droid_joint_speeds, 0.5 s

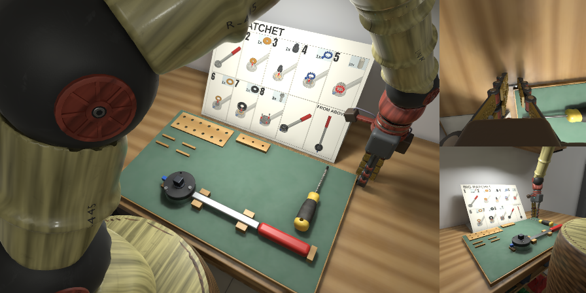R joints 31 29 33 79 0 38 66, 561 -320 20, 0 0 -100, -99 12 0, 20. Torso joints 258. Camera 18 -244 654, 56 35 -75, 47 -88 -6

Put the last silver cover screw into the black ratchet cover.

[0.04, 0.01, -0.02, -0.02, 0.00, 0.03, -0.04, 0.89, 0.000]
